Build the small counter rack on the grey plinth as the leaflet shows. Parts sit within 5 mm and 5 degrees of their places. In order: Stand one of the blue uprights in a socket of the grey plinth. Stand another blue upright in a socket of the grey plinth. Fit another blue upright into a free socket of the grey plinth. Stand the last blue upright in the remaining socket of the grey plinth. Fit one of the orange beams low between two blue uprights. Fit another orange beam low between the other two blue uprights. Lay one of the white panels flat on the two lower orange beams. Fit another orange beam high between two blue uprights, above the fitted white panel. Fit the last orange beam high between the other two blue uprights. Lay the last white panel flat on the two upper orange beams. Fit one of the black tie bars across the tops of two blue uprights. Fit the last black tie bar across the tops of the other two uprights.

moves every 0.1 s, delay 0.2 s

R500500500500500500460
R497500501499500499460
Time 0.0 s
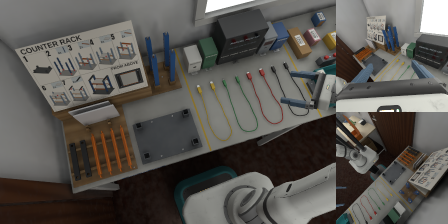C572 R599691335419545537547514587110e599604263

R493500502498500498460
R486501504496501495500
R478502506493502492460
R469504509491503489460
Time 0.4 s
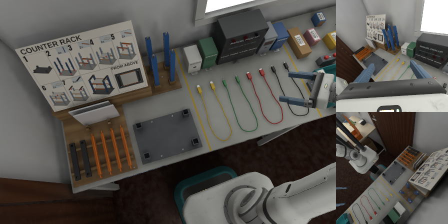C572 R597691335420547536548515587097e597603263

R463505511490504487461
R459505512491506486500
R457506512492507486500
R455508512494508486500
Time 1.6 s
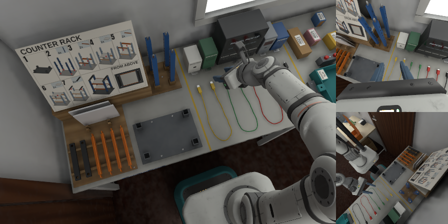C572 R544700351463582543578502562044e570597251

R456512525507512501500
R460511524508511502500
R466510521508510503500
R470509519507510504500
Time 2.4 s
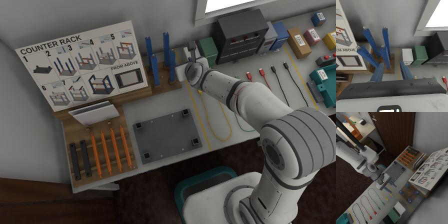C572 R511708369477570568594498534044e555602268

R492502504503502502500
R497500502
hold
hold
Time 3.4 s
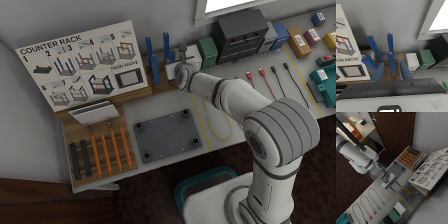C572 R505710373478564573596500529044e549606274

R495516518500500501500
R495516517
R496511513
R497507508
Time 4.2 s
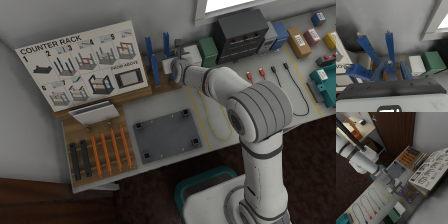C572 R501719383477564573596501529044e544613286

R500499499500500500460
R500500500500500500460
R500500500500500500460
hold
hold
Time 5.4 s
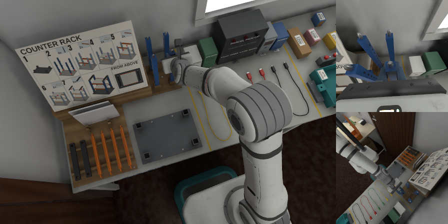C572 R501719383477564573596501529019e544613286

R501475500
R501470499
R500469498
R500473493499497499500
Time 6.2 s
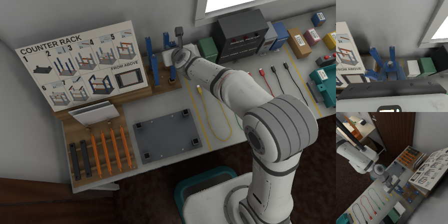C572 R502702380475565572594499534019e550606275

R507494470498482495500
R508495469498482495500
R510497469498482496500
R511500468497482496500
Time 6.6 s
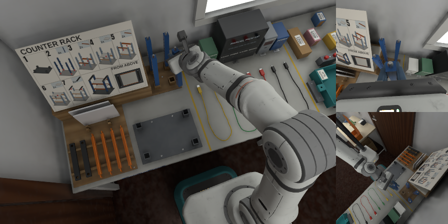C572 R504698369464570562583494555019e556601266

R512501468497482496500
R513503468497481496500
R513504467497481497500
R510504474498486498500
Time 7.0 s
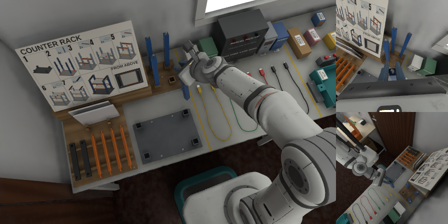C572 R509697356454574548565491576007e562598258

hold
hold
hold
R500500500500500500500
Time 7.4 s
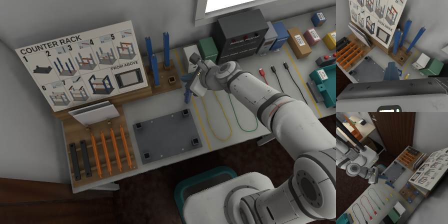C572 R513699345448577537549491587000e565597254

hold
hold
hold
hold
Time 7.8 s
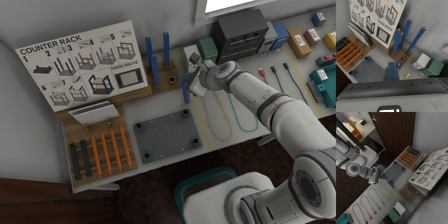C572 R513699345448577537548491587000e565597254

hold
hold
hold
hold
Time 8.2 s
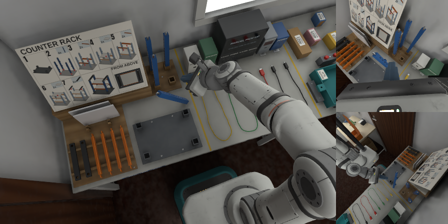C572 R513699345448577537549491587000e565597254

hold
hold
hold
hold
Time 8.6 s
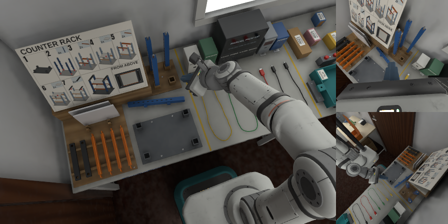C572 R513699346448577537549491587000e565597254

R499503500500499499540
R498507500499498497540
R496515501498496493540
R495522502497495490540
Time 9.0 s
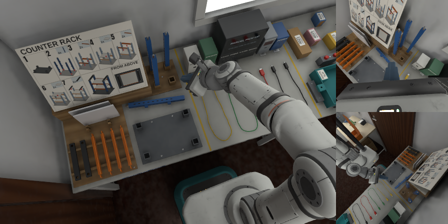C572 R513699345448577537548491587000e565597254

R493528503497494487540
R492531503497492485540
R491533503496492485540
R492533503496492485540
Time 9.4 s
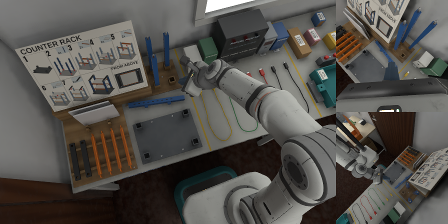C572 R510708346457585530540488591000e561599262

R492533503497492485540
R492532503497492485535
R492532503496492484500
R493532504496491484500
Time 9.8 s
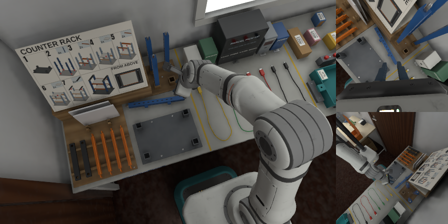C572 R506722348474594521526485595032e552605274

R493532504497491485500
R493532504497492485500
R493531504497492484500
R492531504497492484500
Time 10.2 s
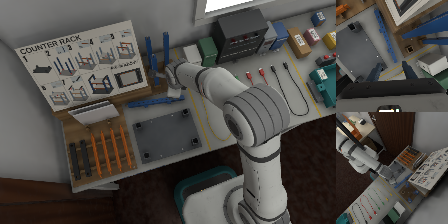C572 R503736349494599514510486599058e541614284

R492531504496492485500
R493530504496492485500
R494527504497493487500
R495522503498494489500
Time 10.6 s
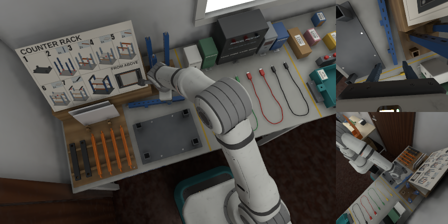C572 R500750351516598510496491599058e529626294

R497515502499496492500
R498509501499497495500
hold
R500501500
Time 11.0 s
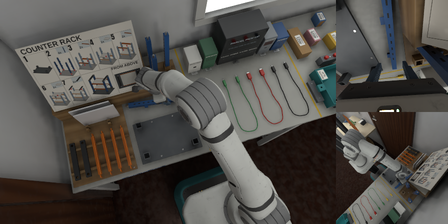C572 R497760352532595508486496599058e520637299

hold
hold
R500505500
R501512500
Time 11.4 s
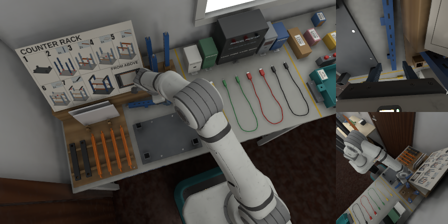C572 R497761352533594508485497599058e519638299

R503522500499500500500
R504528500
R504525500
R502517500
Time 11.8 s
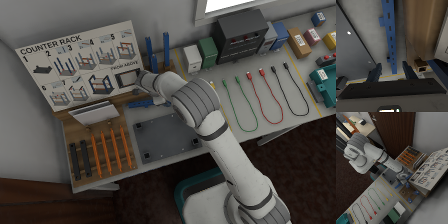C572 R498767352533594507485498599058e518642301

R501508500500500500500
hold
hold
R500499499500500500460
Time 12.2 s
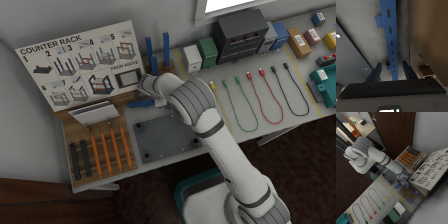C572 R499774353533594507485498599058e516647304

R500500499500500500460
R500500500500500500460
R500500500500500500460
R500499500500500500460
hold
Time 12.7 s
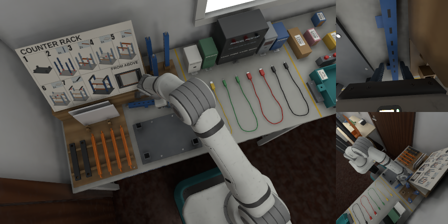C572 R499774353533594507485498599040e516647304

hold
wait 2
R500496500
R500490500
R500481500
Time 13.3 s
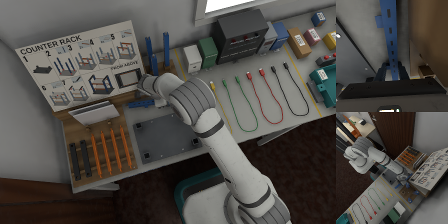C572 R499774353533594507485498599030e516647304

R500474499499500501500
R500469498498499501500
R499468496497498501500
R497473492494496503500
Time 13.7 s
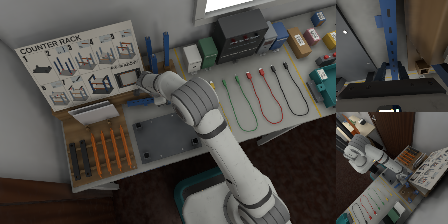C572 R498767353533594507485498599030e518642302

R495480487492493505500
R494486483490491506500
R491489480488490508500
R489489482487489509500
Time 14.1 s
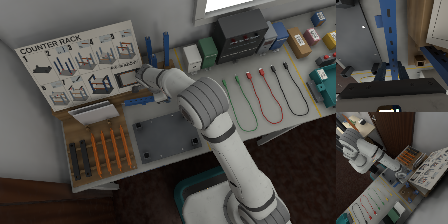C572 R497756349529596501478505597030e522634298

R488487485486489508500
R486485487486489508500
R485484488487489509500
R485483488487489509500
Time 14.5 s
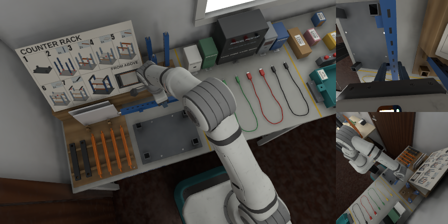C572 R493751342519597488461519590030e524631296

R485483488487489509500
R486485488487489508500
R487486486487488508500
R489489483486488509500
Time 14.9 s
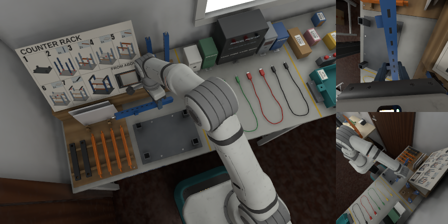C572 R487744336510595472444529577030e525630296

R492493480487489509500
R495498478487489508500
R496501476487489508500
R497502475486489508500
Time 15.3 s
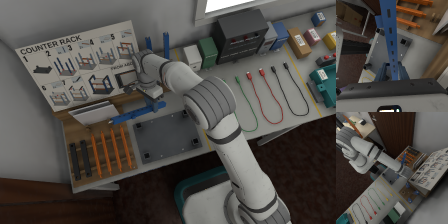C572 R482739329506589455428535560030e524632297

R498502475486489509500
R498501475487489509500
R498500475487489508500
R497499475487488508500
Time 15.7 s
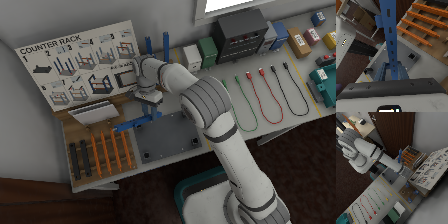C572 R481740319505579439415535539030e522635298

R497498475487488508500
R497496475487489508500
R497495476487489508500
R497494477487489509500
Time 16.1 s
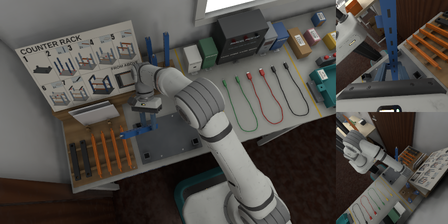C572 R480740308508568427406529517030e519638299

R497494476486489509500
R497495476486488508500
R497495477487488508500
R497496478488489508500
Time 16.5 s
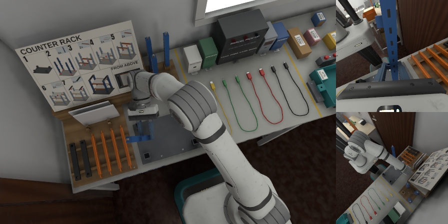C572 R478738298513554417402518496030e515641298

R499499479489491507500
R499504484491493505500
R499508490493495503500
R499509495496497502500
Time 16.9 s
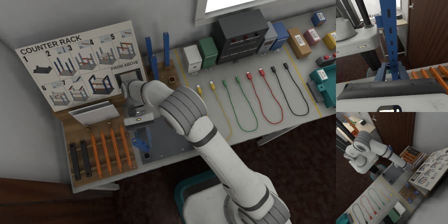C572 R477737288522540411403504478030e509645297

R500508497
hold
hold
hold
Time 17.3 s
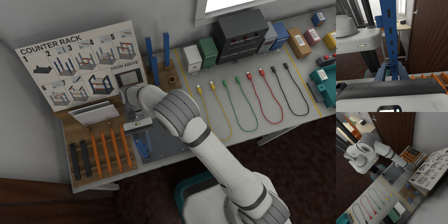C572 R477741285526535410404500472030e506650297

hold
R500500500
R501502501501500500500
R502504501501499500500
R501505501
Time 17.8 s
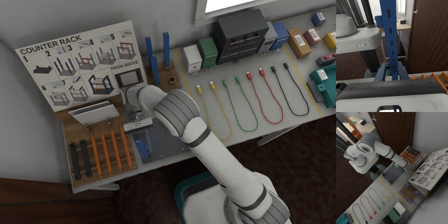C572 R477741285526535410404500472030e506650297

R500505500
R500505500
R501505500
R501506500
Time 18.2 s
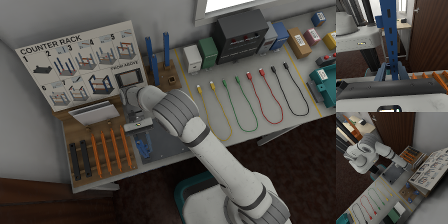C572 R477743285526536411404500472030e506651298

R500506500
R500505500
R500505500
R500505500
